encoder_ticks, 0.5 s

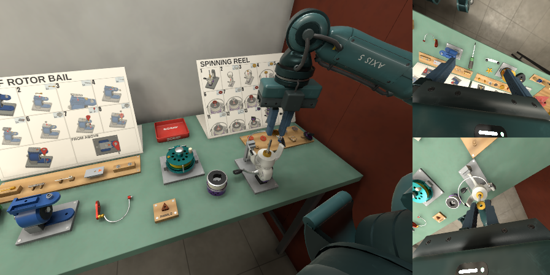R joints 112 83 -88 122 -75 108 74, 328 -359 193, 1 -1 -100, -53 -85 0, 19. L joints -9 132 29 91 133 -102 20, 378 366 354, 0 0 -100, 0 100 0, 110. Torso joints 303. Base. Head -29 38. Camera 105 -41 444, 69 -38 -62, -48 -88 0
3323,2989,1047,3441,1197,3282,2892,19,1945,3549,2379,3086,3559,889,2280,110,303,0,0,2048,1719,2483

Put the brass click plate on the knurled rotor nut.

3316,2988,1047,3467,1204,3271,2917,10,1945,3549,2379,3087,3559,890,2280,110,303,0,0,2048,1720,2483
